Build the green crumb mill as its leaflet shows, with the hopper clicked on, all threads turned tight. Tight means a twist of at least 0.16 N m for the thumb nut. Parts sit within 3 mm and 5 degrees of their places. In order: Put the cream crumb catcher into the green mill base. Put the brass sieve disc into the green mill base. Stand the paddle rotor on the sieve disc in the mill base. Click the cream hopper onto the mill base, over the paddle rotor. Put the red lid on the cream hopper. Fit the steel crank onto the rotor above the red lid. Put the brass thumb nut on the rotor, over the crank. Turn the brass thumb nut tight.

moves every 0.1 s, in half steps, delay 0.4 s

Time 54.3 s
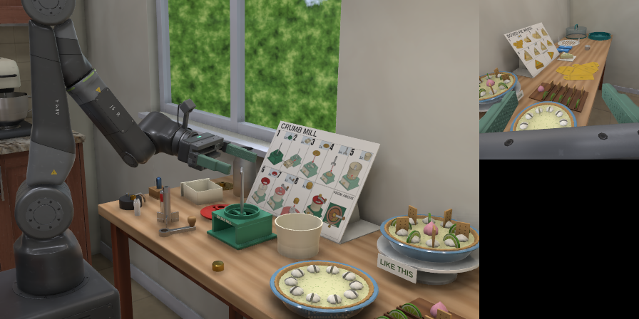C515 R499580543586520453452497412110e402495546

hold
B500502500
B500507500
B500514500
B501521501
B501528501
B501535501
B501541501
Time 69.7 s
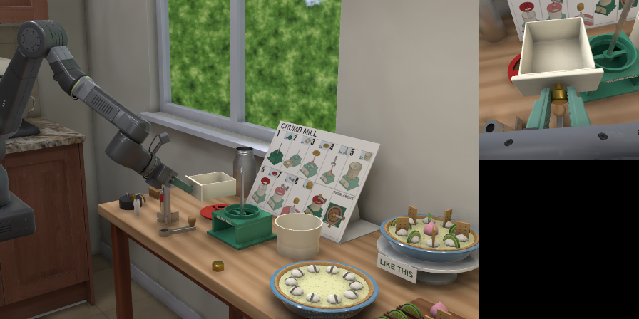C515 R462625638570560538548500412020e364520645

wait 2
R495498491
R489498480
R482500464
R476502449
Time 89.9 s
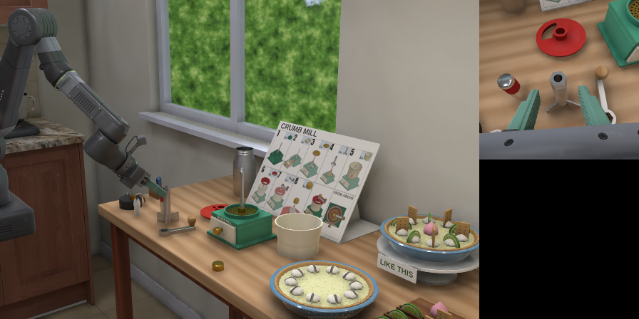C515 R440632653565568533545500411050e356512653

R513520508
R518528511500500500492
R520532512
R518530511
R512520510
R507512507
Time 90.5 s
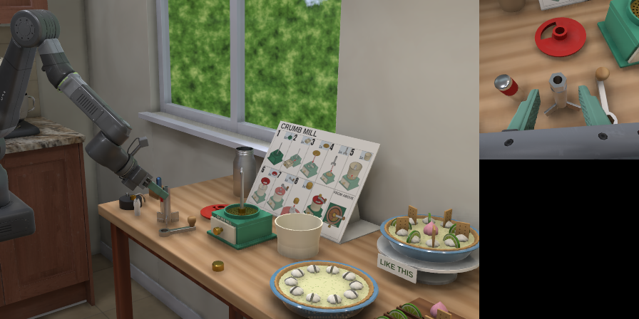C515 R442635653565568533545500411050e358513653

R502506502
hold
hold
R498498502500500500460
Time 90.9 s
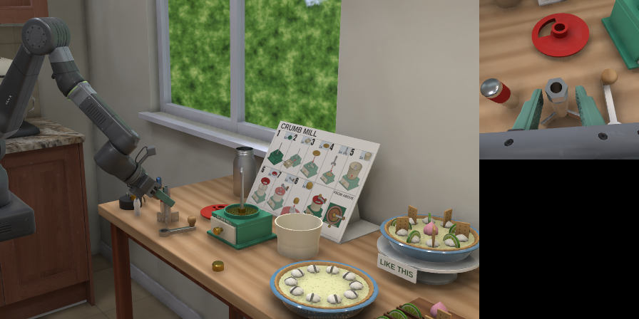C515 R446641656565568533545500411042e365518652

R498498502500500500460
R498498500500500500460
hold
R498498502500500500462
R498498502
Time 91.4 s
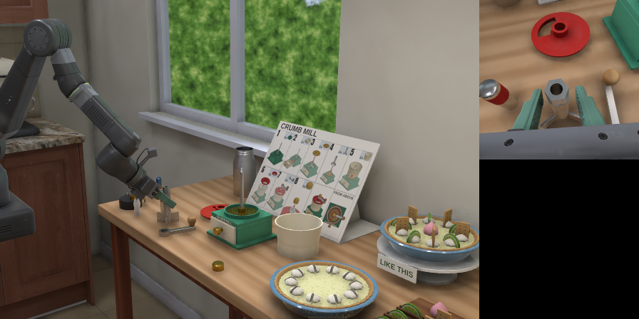C515 R446642656565568533545500411042e366519652

hold
hold
hold
hold
hold
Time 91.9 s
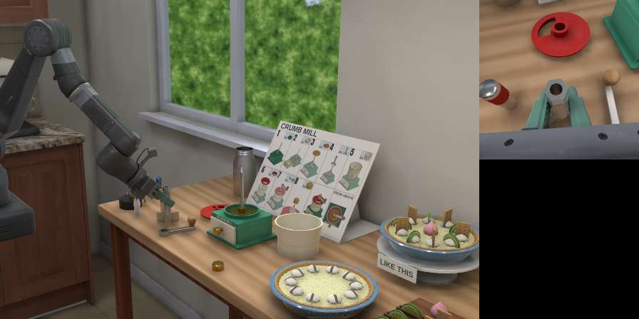C515 R446642656565569533545500411021e366519652

R498488500
R498476502
R495454505
R492436509
R484422524500496500500
R473420538500492500500
R464426557500492498500
R456436572500490498500
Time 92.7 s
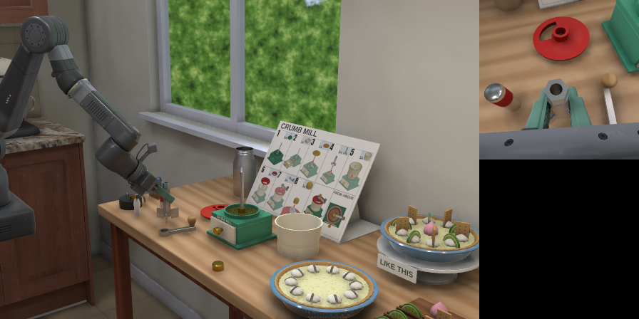C515 R446637656565569533545500411021e362516654

R450444581500486500500
R447450585500484500500
R447456586500482500500
R448462583500480500500
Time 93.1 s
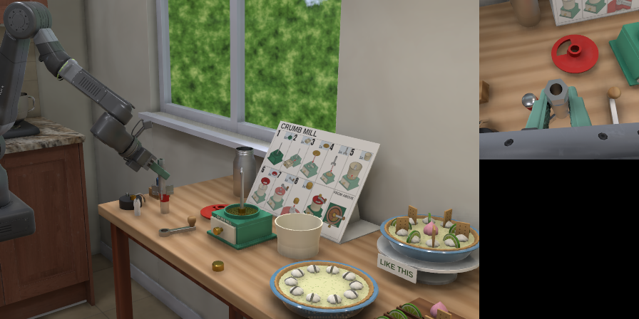C515 R441621664564568536549500413021e348506661

R453468573502480500500
R460476558502482500500
R473486540500486500500
R484492524500490500500
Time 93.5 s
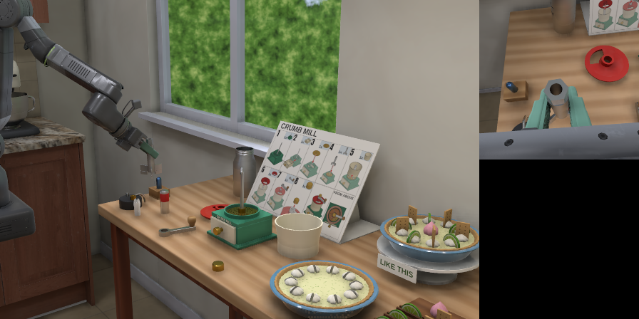C515 R430610683559568543559499419021e333500669

R492496511
hold
hold
R498498500
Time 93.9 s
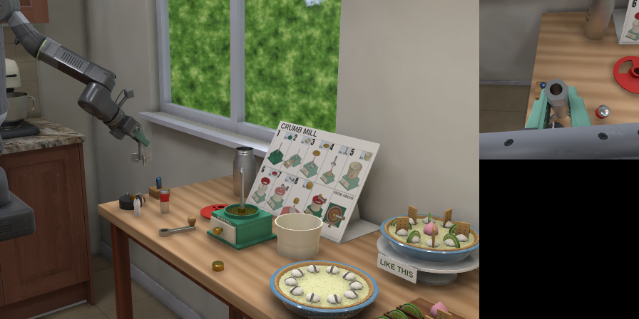C515 R422605696553568550569500428021e325497672

hold
B500496500
B500489500
B500480500
B500473500
B500466500
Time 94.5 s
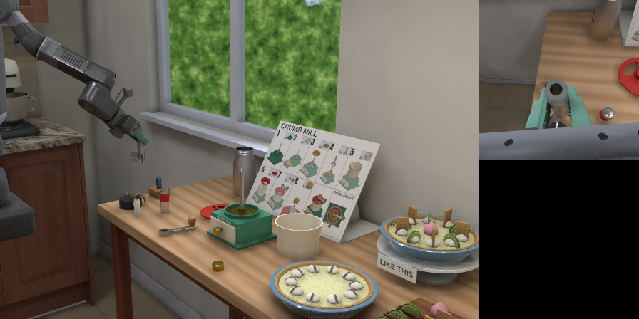C515 R421604697552568551570500429021e325497672

B500459499
B500453499
B500448499
B500443500
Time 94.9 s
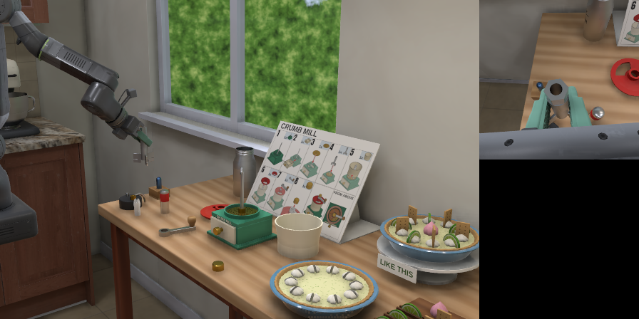C515 R426604691552568551570500429021e329497666

B500438500
B500435500
B500433499
B501431499
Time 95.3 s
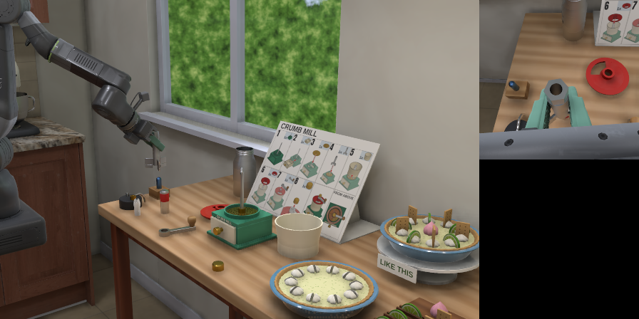C515 R438604675552568551570500429021e342497650

B501430499
B500430499
B500431499
B500433500
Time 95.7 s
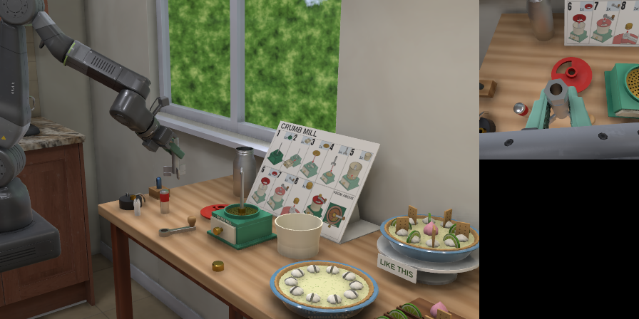C515 R456604652552568551570500429021e359497627

B500436500
B500440499
B500444499
B500449500
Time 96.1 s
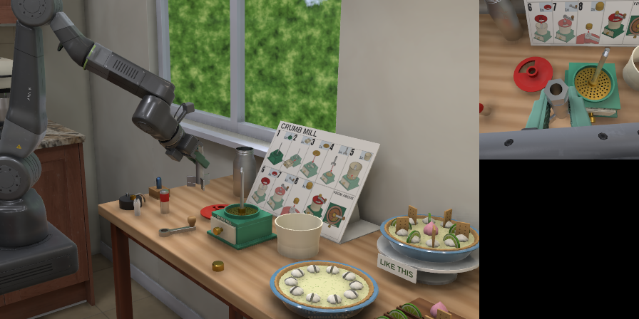C515 R475604627552568551570500428021e378497603

B500455500
B500462500
B500468500
B500475500
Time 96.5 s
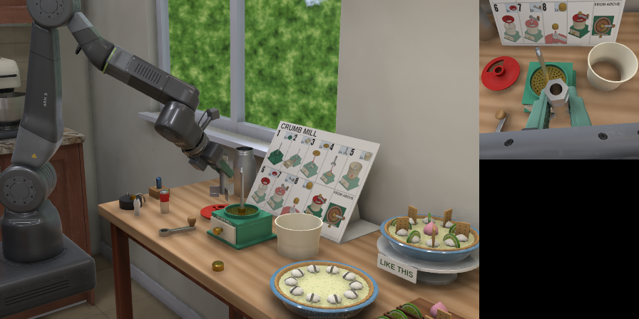C515 R492604605552568551570500428021e395497581

B500483499
B500491499
hold
hold
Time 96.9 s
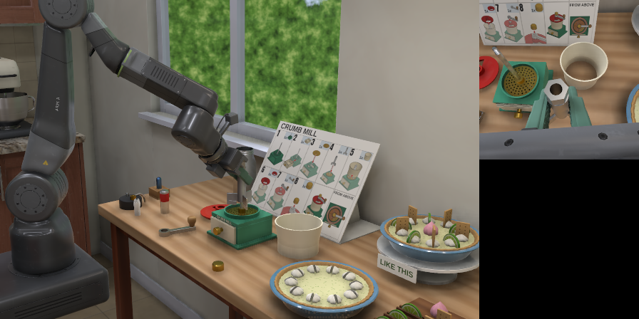C515 R501604592552568551570500428021e405497567

hold
hold
R497490506500496500500
R495480515500490500500
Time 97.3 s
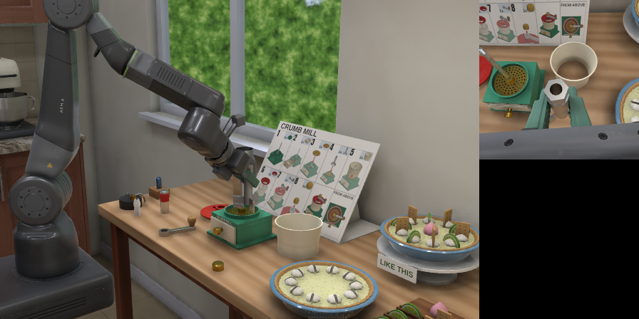C515 R505604587552568551570500428021e408497563

R495466530500484500500
R495452542500476500500
R492442558500470500500
R491438567500470500500
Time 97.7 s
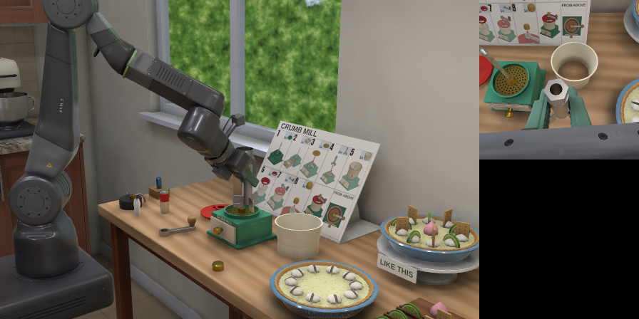C515 R505604587552568551570500428021e408497563

R492452570500476500500
R493470566500484498500
R496486550
R497494530
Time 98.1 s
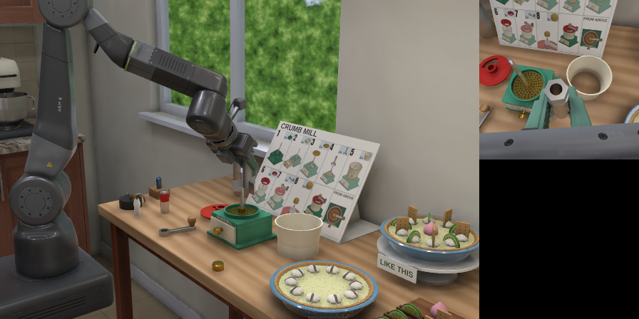C515 R504594597542569559582500442021e405496564

R498498514
hold
hold
hold
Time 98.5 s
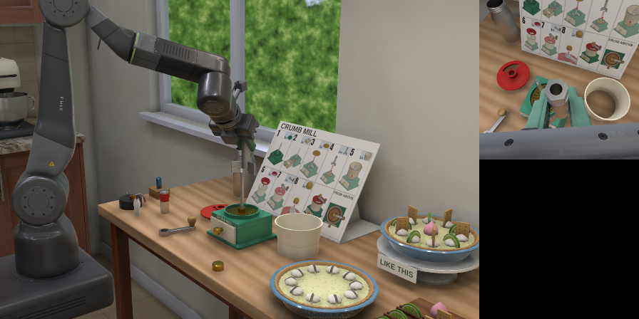C515 R503587610534569564588500453021e404496566

hold
R497498508
R497498520
R494498537
R492498549
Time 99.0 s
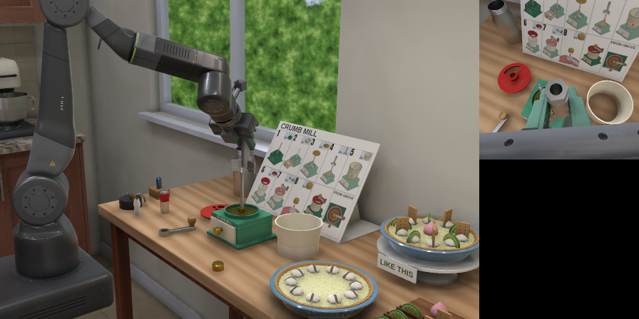C515 R503587612535569564588500453021e404496567

R491498555
R491500555
R492504545
R494510534
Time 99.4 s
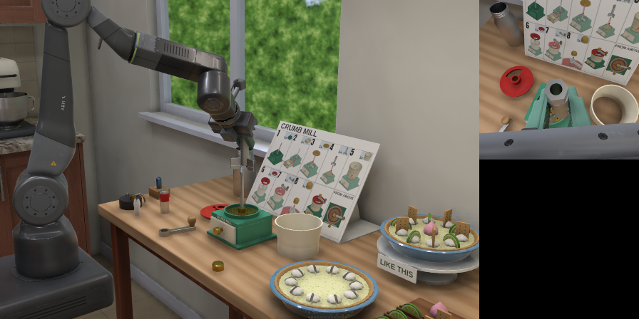C515 R503587618535569564588500453021e404496568

R497518518
R497522506
R498522500
R498518498
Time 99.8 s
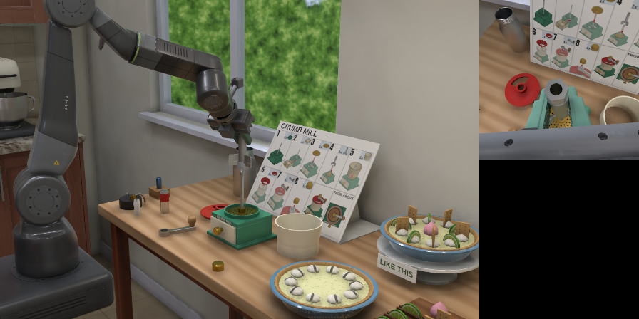C515 R501588629535569564588500453021e404497571

R498516498
R496514499
R496512499
R498508500
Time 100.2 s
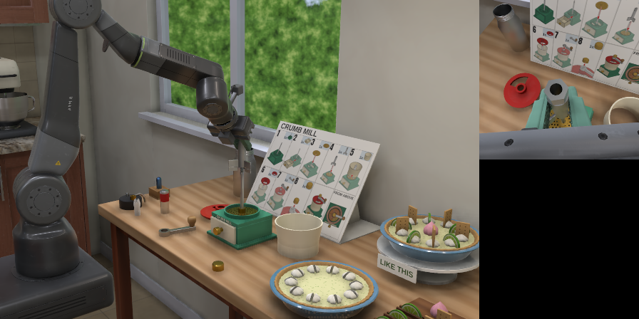C515 R501593631535568564588500453021e407497573

R498504500
hold
hold
hold
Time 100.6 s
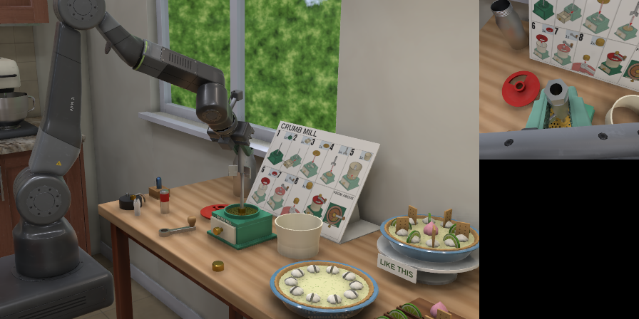C515 R501597631535569564588500453021e409498573

R498506498
R498518498
R500536500
R498550500
R498558500
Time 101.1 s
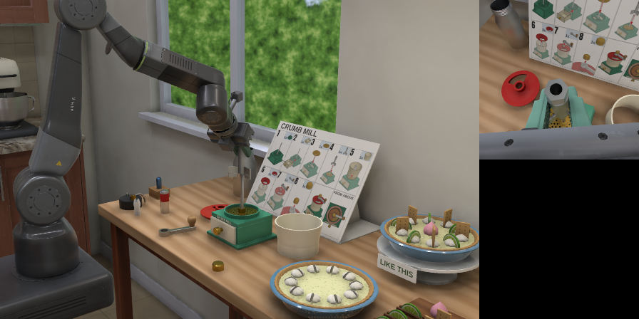C515 R501597631535569564588500453021e410498574

R498560498
R498560498
R498554498
R498542500
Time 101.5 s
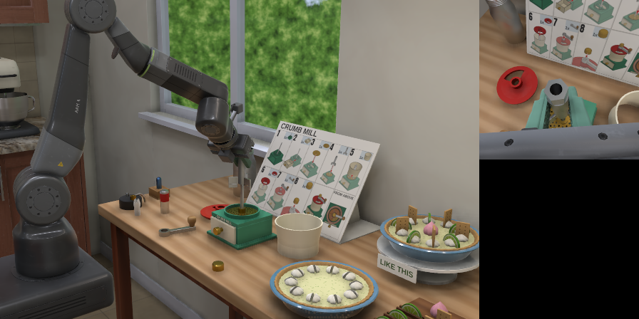C515 R501605631535569564588500453021e415500575

R498526500
R498516498
R498508498
hold
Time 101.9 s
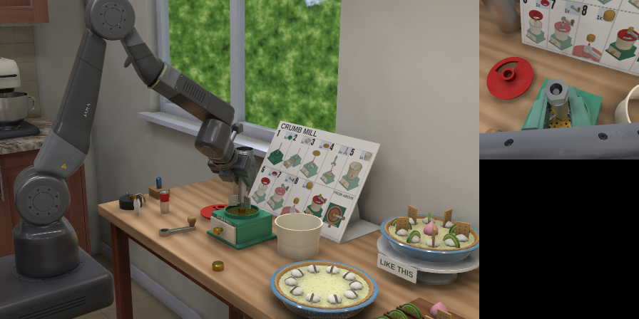C515 R501618631535569564588500453021e424504578

R498500500
hold
hold
R498500500500500500523
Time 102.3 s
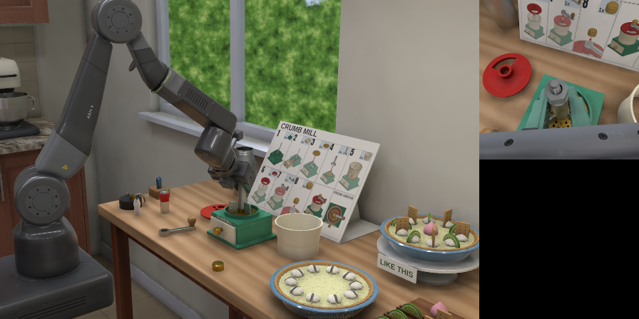C515 R501623631535568564588500453021e428505579

hold
hold
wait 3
R495496495
R492492488
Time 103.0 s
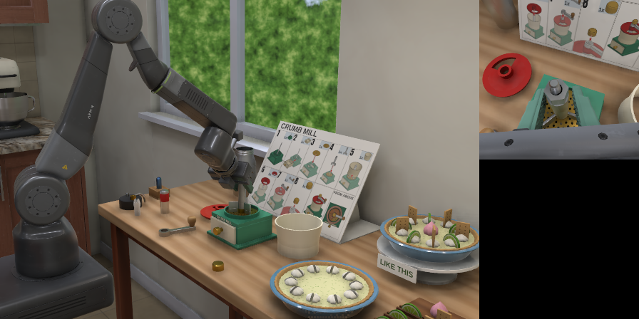C515 R501623631535568564588500453034e428506579

R486486475
R478478460
R482476452
R494478450502504502500
R516486452501508504500
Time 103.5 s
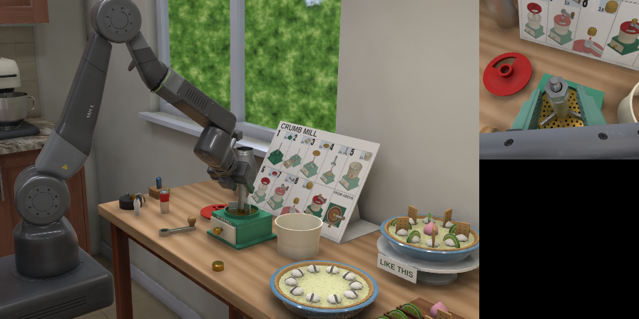C515 R501623630535569564588500453044e427505579

R544492457502512502500
R568498459504518503497
R582502457505522505500
R591504454505522505500
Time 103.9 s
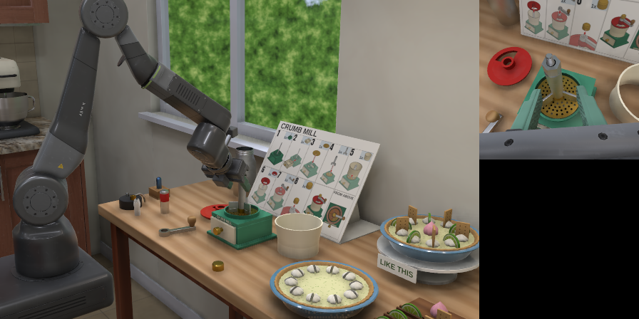C515 R498618620535568564587501452044e422502573

R593502453505524505500
R593502453505524505495
R593502453503524505500
R586504458503522505500
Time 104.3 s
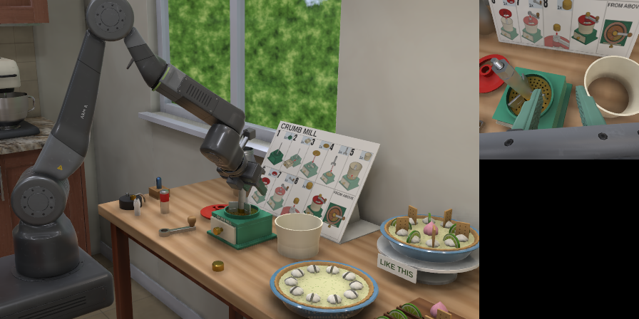C515 R509617612540568562582504443043e428504570

R573508463504520503500
R555518473504514503500
R537532486502510500500
R519536495500506500500
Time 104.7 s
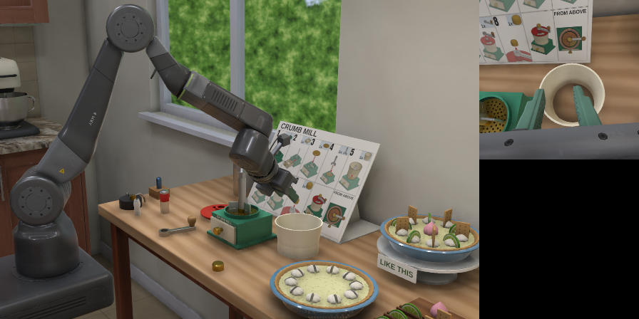C515 R533618600548568556569511428036e439510568

R506528501
R500514500
hold
hold
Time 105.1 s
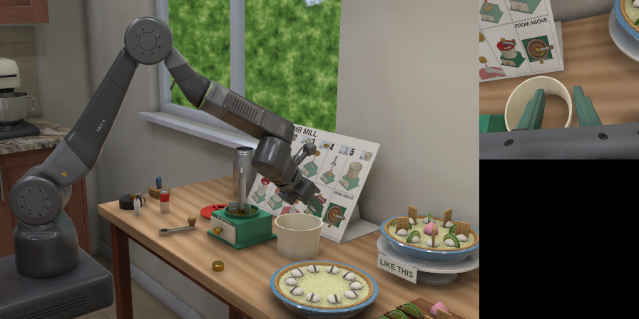C515 R546623593552568552560515421036e449517567

hold
hold
hold
R496498501
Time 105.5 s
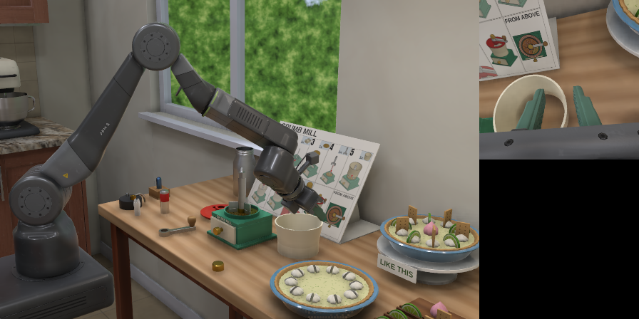C515 R547627593552568552559514421036e452519567

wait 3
R498504502
R498510502500500500496
R499520504
R501528504500500498494
R501532504
R500534502500500500500
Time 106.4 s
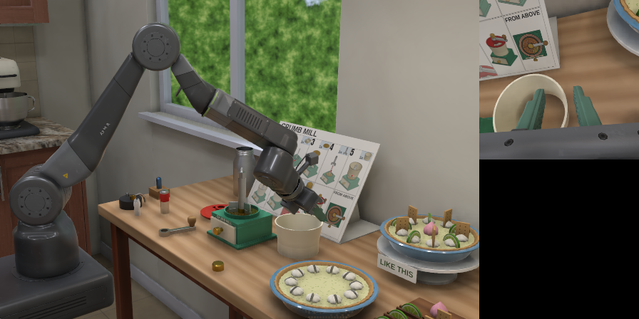C515 R547628593552568552559514421036e452519567

R500532502
R499532504
R499522504
R498514502500500500496
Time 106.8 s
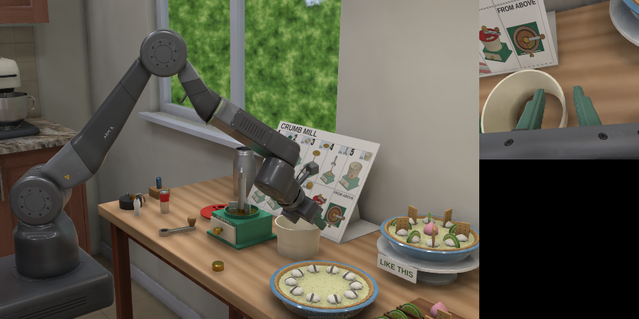C515 R548634594553567552559514421036e456522567

hold
R498500500
hold
R498498502500500500474
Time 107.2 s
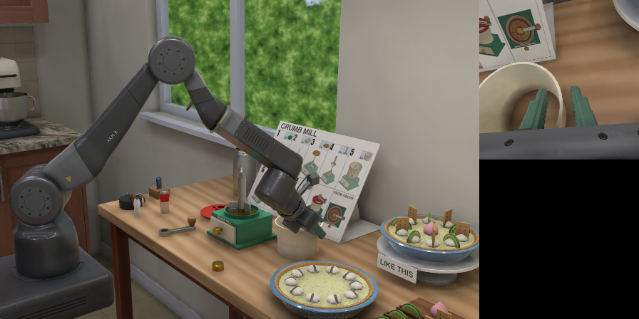C515 R548641595552568552559514421030e460526567

hold
hold
hold
hold
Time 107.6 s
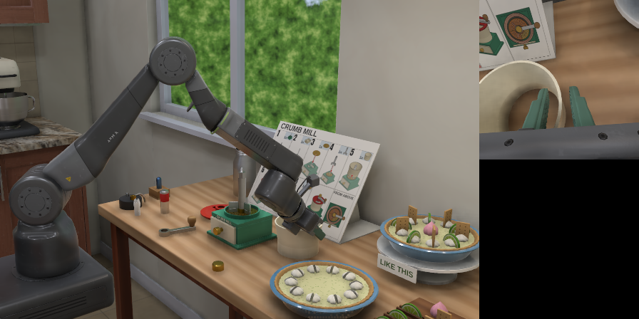C515 R549642595552568552559514421016e460527567

hold
R498486500
R498472500
R496450501
R491432503500498500500
R487412504500496500500
R485402506500492500500
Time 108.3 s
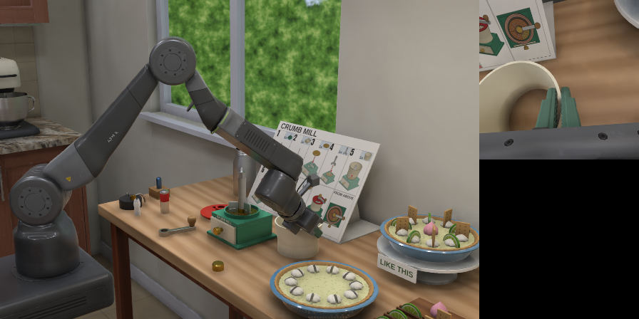C515 R548642595552568552559515421005e460526567

R478396509500488500500
R472394512502486500500
R465392514502484500500
R463394514500482500500
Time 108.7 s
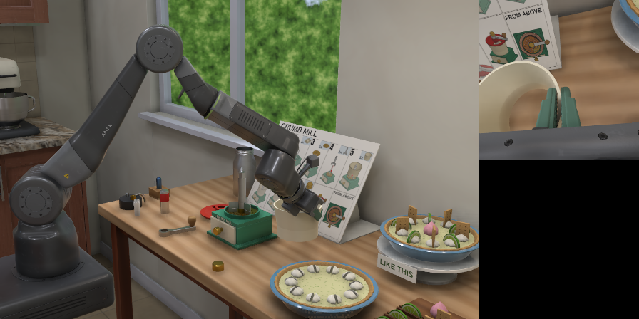C515 R547627595552568552561514422005e452519568

R465400514500482500500
R467412515500484500500
R470436519500484500500
R473462526500486500500
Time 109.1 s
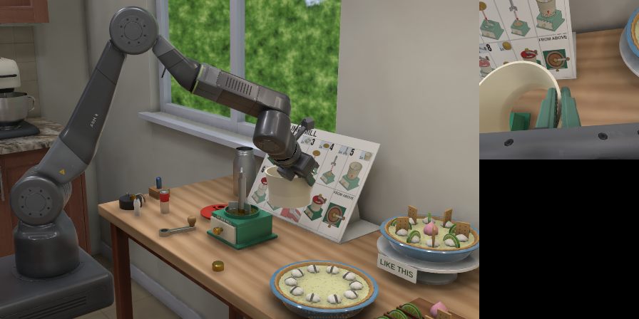C515 R543607597547568557567515427005e438509567

R477484531502488500500
R479496531502490500500
R469500537500492500500
R456500547500492500500
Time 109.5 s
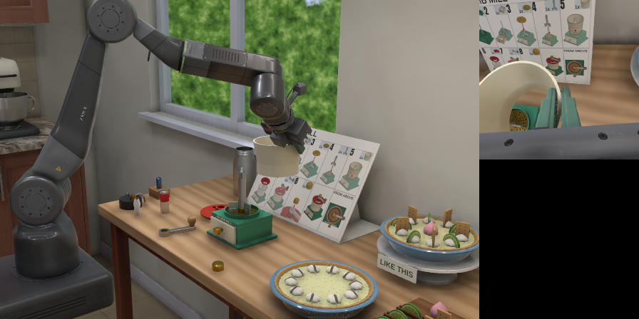C515 R536587600539568562576514437005e428504567

R438500555
R430502555
R438514546
R454534535
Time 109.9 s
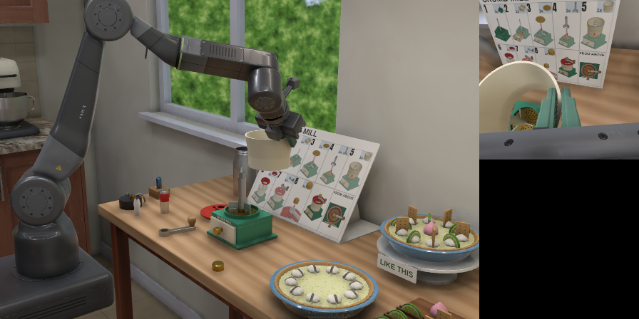C515 R530584608533568566582514444005e426503568

R472556520
R487570508
R496578501
R498578500
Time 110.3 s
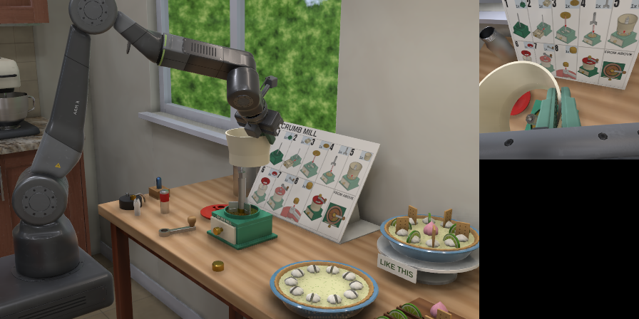C515 R518585619532568566583514446005e417500571

R498574498
R496568497
R496550499
R496528499
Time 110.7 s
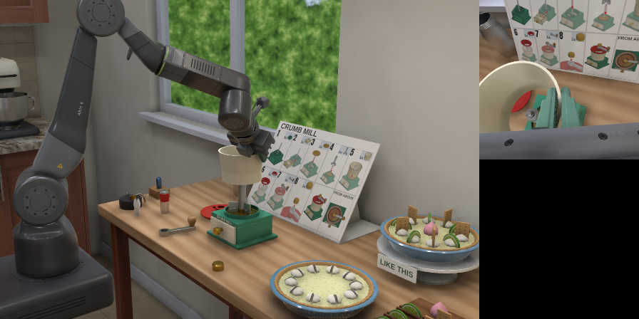C515 R513601623532568566583514446005e422502573

R496510499
hold
hold
R498498500
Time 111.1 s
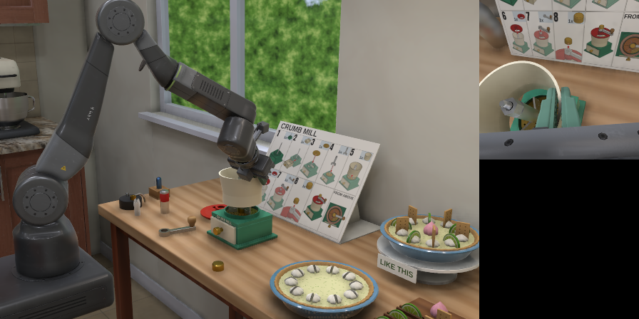C515 R513615623532568566583514446005e431506575

hold
R498498500
hold
R498498500
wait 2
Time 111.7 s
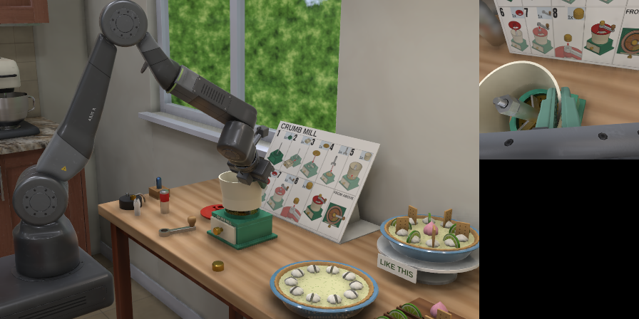C515 R513617623531568566583514446005e432507575

R498506500
R498512500502500502500
R498516500
R498514498
R498514500
R496512499
R496510499
